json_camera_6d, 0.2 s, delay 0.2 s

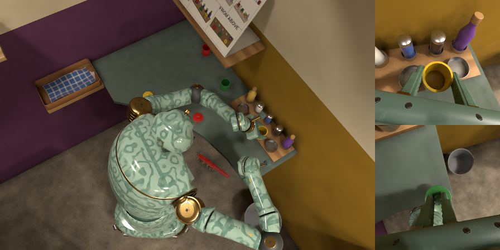R 281 226 1432, 18 29 94, 49 80 -34, 15. L 359 31 1495, 67 22 71, 11 91 -39, 51. Base. Camera 1451, 3 -41 -91
{"right": {"position": [0.281, 0.226, 1.432], "rotation": [0.854, -0.520, 0.001, 0.489, 0.803, -0.342], "gripper": 0.015}, "left": {"position": [0.359, 0.031, 1.495], "rotation": [0.732, -0.342, -0.589, 0.114, 0.914, -0.389], "gripper": 0.051}, "base": [0.000, 0.000, 0.000]}

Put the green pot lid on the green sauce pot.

{"right": {"position": [0.281, 0.226, 1.432], "rotation": [0.854, -0.520, 0.001, 0.489, 0.803, -0.341], "gripper": 0.000}, "left": {"position": [0.405, 0.075, 1.486], "rotation": [0.732, -0.307, -0.608, 0.058, 0.917, -0.394], "gripper": 0.045}, "base": [0.000, 0.000, 0.000]}
